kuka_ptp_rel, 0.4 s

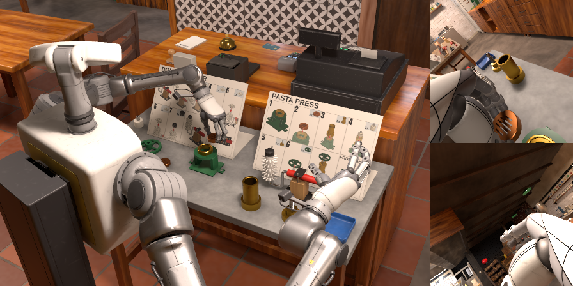R joints -33 53 38 128 -117 2 -106, 452 -436 447, 79 62 2, 55 -71 43, 104, tips 9 -10 133, 25 112 135, 7 113 135, -11 113 131. L joints 54 49 -49 90 102 -71 -54, 650 181 153, 0 -3 -100, 8 100 -3, 41, tips 14 -22 134, 26 -79 135, 7 -79 135, -11 -47 60. Torso joints 807. Base. Camera -427 -936 1174, 58 59 -56, 69 -72 -6

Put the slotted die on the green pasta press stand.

R: PTP_REL {A1 -0.06, A2 0.05, A3 -0.01, A4 -0.03, A5 0.01, A6 -0.09, A7 0.02}
L: PTP_REL {A1 0.04, A2 0.62, A3 0.95, A4 -4.21, A5 4.48, A6 -8.31, A7 -12.81}
L: GRIP(26.0)
